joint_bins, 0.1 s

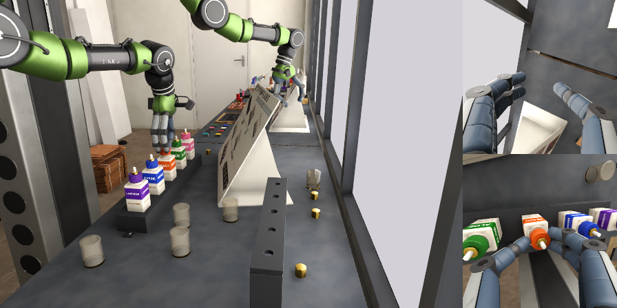R joints -64 -12 101 13 -67 148, 214 62 130, 1 -25 -97, 5 -97 25, 25, tips 0 -22 144, 12 20 146, -12 20 147. L joints 37 34 49 -7 -103 -29, 554 559 180, 34 -1 -94, -93 -17 -34, 40, tips 0 29 146, 12 -28 147, -12 -28 147. Torso joints 819. Base. Camera 550 -711 377, -18 93 -32, 98 18 -2

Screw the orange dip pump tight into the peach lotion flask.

129 129 127 137 112 88 63 128 128 128 128 128 128 128 128 128 128 128 128 128 128 128 81 128 128 128 128 128 128 128 128 128 128 128 128 128
